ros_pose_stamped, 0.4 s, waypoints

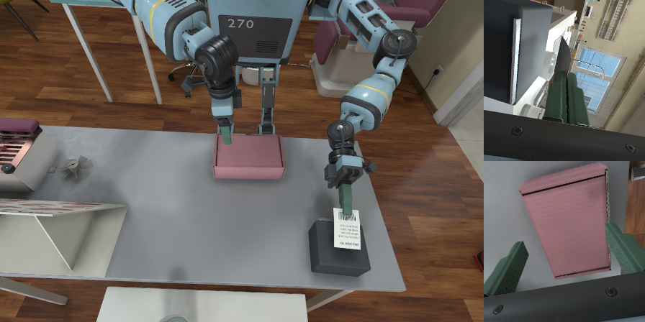R 570 -73 191, 0 10 -99, -100 -4 0, 88. L 788 224 150, 98 -8 -19, 19 -1 98, 0. Base. Camera 1061 -42 693, -60 2 -80, -3 100 4
right_pose: {position: {x: 0.5699, y: -0.0728, z: 0.1911}, orientation: {x: -0.721, y: 0.691, z: 0.038, w: 0.037}}
right_gripper: {position: 0.0883}
left_pose: {position: {x: 0.7884, y: 0.2244, z: 0.1498}, orientation: {x: 0.565, y: 0.526, z: 0.430, w: 0.469}}
left_gripper: {position: 0.0002}
base: {forward: 0.0000, left: 0.0000, turn_left: 0.000}

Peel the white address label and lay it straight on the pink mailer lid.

right_pose: {position: {x: 0.5701, y: -0.0728, z: 0.1911}, orientation: {x: -0.721, y: 0.691, z: 0.038, w: 0.037}}
left_pose: {position: {x: 0.7357, y: 0.1738, z: 0.1693}, orientation: {x: 0.558, y: 0.533, z: 0.435, w: 0.464}}
left_gripper: {position: 0.0000}
